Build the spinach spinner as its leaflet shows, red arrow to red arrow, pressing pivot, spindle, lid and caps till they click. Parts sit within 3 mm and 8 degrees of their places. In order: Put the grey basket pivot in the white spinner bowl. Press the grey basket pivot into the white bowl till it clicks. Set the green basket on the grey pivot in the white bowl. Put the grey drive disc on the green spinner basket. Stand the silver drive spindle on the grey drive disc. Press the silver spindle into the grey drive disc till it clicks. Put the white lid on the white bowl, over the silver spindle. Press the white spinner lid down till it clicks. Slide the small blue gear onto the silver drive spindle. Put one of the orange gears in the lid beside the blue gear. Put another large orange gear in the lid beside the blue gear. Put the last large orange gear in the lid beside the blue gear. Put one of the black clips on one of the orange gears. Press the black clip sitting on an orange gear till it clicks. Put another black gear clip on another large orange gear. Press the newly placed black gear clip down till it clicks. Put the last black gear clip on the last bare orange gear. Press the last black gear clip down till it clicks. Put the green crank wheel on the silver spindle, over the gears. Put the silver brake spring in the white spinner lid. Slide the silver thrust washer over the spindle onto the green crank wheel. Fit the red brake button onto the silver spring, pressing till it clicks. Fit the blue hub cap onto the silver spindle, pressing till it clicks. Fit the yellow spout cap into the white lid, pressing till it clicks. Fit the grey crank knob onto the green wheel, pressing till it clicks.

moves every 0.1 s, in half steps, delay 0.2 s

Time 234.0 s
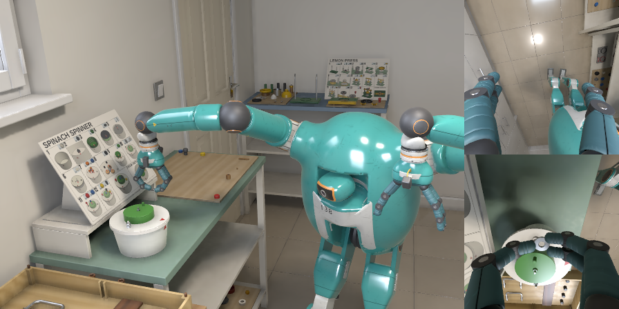C519 R429653607501600501597500477014t500483629i512512631m488515630e498588583 L600636508500600500416500555126t500575645i512426647m488426647e671599509

R474504445
R486504472
R497502492
hold
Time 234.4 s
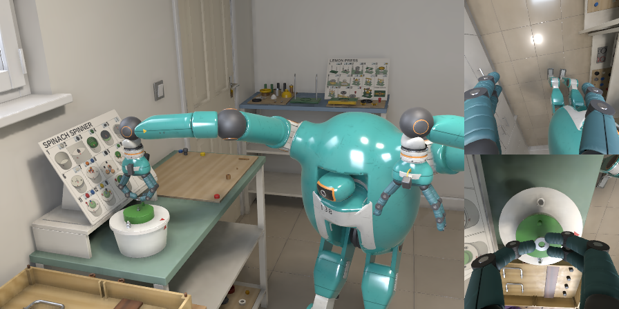C519 R421653591501600501597499477014t500483629i512512631m488515631e494593583 L600636508500600500416500555126t500575645i512426647m488426647e671599509

hold
R497510501499500502500
R493518501
R495520502
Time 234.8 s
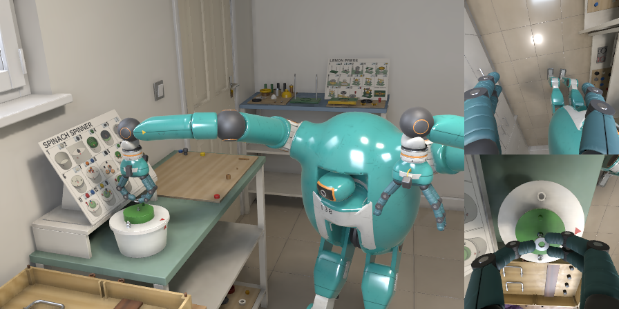C519 R421653590501600501597500477014t500483629i512512631m488515631e494594583 L600636508500600500416500555126t500575645i512426647m488426647e671599509

R497514501
R500512500
R502512501
R502514501
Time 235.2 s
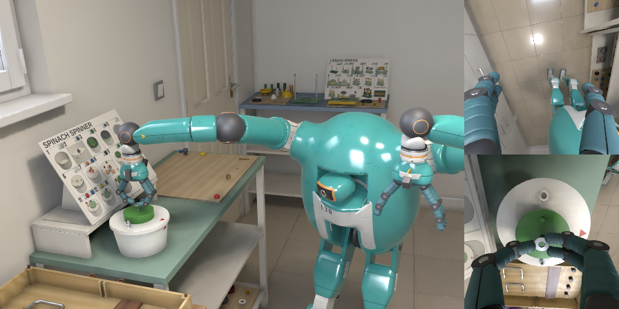C519 R420657590500600500597500477014t500483629i512512631m488515631e494595583 L600636508500600500416500555126t500575645i512426647m488426647e671599509

R500514500
R499514497
R501512498
hold
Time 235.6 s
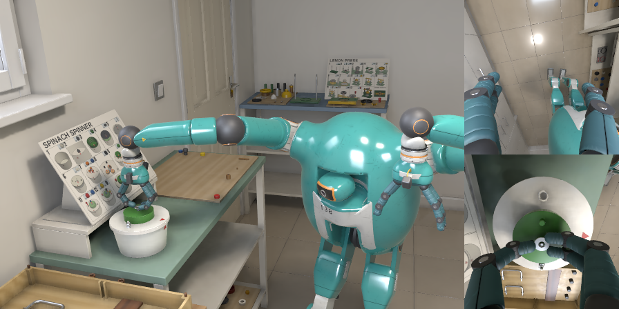C519 R420660590500600500597500477014t500483629i512512631m488515631e494597582 L600636508500600500416500555126t500575645i512426647m488426647e671599509

R500502500
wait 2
Rt500502499i500499500
Rt500501500i500499500m500499500
Rt500498500i500502500m500502500
